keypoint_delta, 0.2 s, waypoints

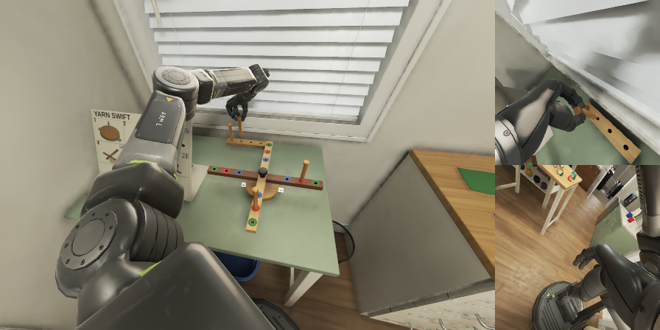R 363 340 -152, 0 100 -1, -19 0 -98, 44, tips 15 17 125, 24 76 126, 6 76 125, -10 40 66, -21 39 60. L -47 406 717, 5 100 8, 84 0 -54, 10, tips 15 -33 124, 24 -55 125, 6 -61 125, -10 -40 60, -21 -40 54. Base. Head 45 43. Camera 1381, -2 70 71, 100 3 0

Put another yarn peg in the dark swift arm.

R500500500501500500501500500t500500500i500500500m500500500r500500500l501500499 L495471471491500505509500494t501491498i499504499m500506498r500499498l500500499 B500500500
